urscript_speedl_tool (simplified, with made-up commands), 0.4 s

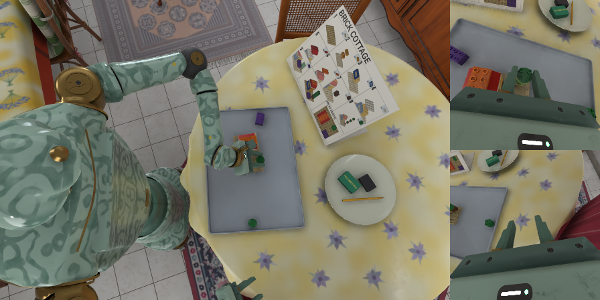R 97 882 -205, 70 64 31, 40 0 -91, 41. L 136 946 209, 74 67 9, 13 -1 -99, 30. Base. Camera 1039, 1 97 25, 100 -1 0

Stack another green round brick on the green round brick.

right: speedl(in_tool([0.000, 0.000, 0.000, 0.00, 0.00, 0.00]), a=5)
right: rq_move(161)
left: speedl(in_tool([-0.009, 0.000, 0.010, 0.00, 0.00, 0.00]), a=5)
left: rq_move(255)
set_base([0.000, 0.000, 0.000])
